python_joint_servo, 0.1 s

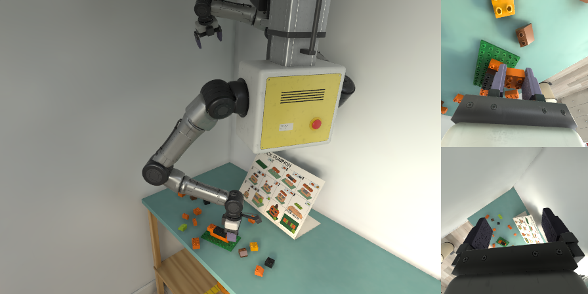R joints 125 -12 -94 55 93 -104 60, 548 118 806, 45 -27 -85, -2 -95 30, 94. L joints 24 37 -123 116 2 -73 -8, 21 164 83, 0 0 -100, -83 55 0, 31. Torso joints 597. Base. Camera -818 513 947, 85 -29 -44, -31 -95 2
right.servo_j([2.187, -0.217, -1.648, 0.966, 1.622, -1.812, 1.040])
right.gripper.move(0.094)
left.servo_j([0.416, 0.642, -2.155, 2.028, 0.037, -1.278, -0.139])
left.gripper.move(0.031)
torso.move(0.597)
base.move(0.000, 0.000, 0.000)

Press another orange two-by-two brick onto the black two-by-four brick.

right.servo_j([2.186, -0.216, -1.647, 0.970, 1.623, -1.812, 1.043])
left.servo_j([0.533, 0.598, -2.204, 2.040, 0.131, -1.269, -0.354])
left.gripper.move(0.000)
